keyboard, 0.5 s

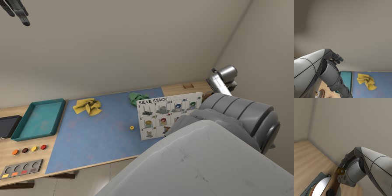R 545 598 533, 0 100 -1, 95 0 31, 25, tips 15 30 134, 25 71 135, 6 72 136, -11 67 131. L -396 113 426, 0 100 0, 69 0 -73, 104, tips 9 10 133, 25 -112 135, 6 -113 135, -11 -113 131. Base. Head -43 52. Camera 783, 0 79 62, 100 0 0

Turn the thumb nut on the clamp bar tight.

R> a1 f1 q54 x3 thumb 0 1 0 index 0 -2 0 middle 0 -4 -1
